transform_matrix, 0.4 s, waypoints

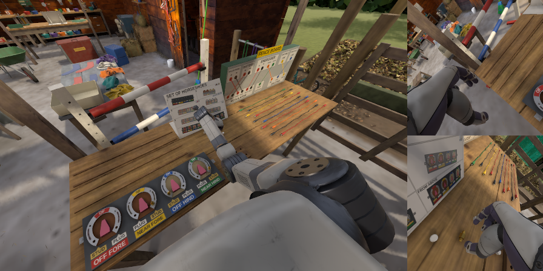R 594 -449 922, 0 0 -100, 0 -100 0, 26, tips 15 19 124, 15 75 125, 7 44 74, -9 40 66, -21 39 60. L 530 400 1196, 0 0 -100, -94 34 0, 67, tips 15 -6 124, 24 -87 126, 6 -88 125, -10 -41 66, -22 -39 60. Base. Camera 115 -44 1573, 55 -37 -75, -55 -83 0
right matrix: 1.000 0.005 0.001 0.594 0.005 -1.000 -0.001 -0.449 0.001 0.001 -1.000 0.922; gripper: 0.026; thumb: 0.015 0.019 0.124; index: 0.015 0.075 0.125; middle: 0.007 0.044 0.074; ring: -0.009 0.040 0.066; little: -0.021 0.039 0.060
left matrix: -0.344 -0.939 0.003 0.530 -0.939 0.344 0.000 0.400 -0.001 -0.003 -1.000 1.196; gripper: 0.067; thumb: 0.015 -0.006 0.124; index: 0.024 -0.087 0.126; middle: 0.006 -0.088 0.125; ring: -0.010 -0.041 0.066; little: -0.022 -0.039 0.060
base: 0.000 0.000 0.000

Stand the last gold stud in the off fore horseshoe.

right matrix: 1.000 0.004 0.000 0.594 0.004 -1.000 -0.001 -0.449 0.000 0.001 -1.000 0.922; gripper: 0.056; thumb: 0.015 -0.006 0.124; index: 0.015 0.101 0.125
left little: -0.021 -0.039 0.059
